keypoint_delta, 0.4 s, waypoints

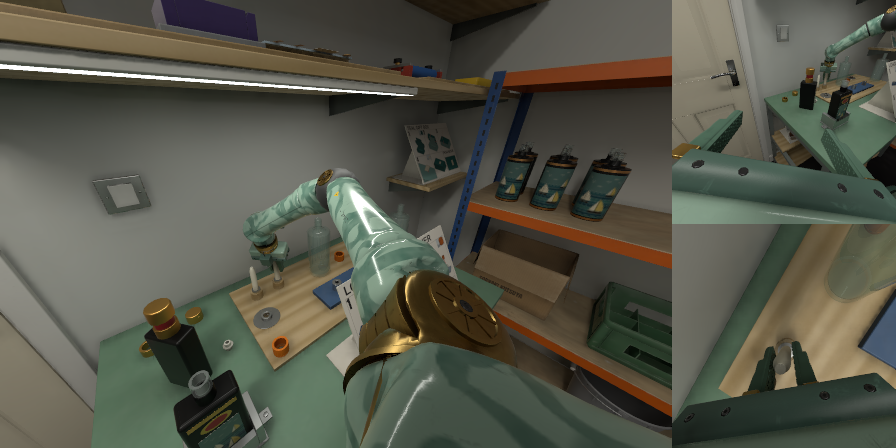R -206 485 627, 4 94 33, 99 0 -11, 23. L -395 291 -199, -17 22 96, 96 25 12, 110. Base. Head -71 27. Camera 578, 0 45 89, 100 0 0

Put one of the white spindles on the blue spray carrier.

R500488500513499499486499502 L500500500
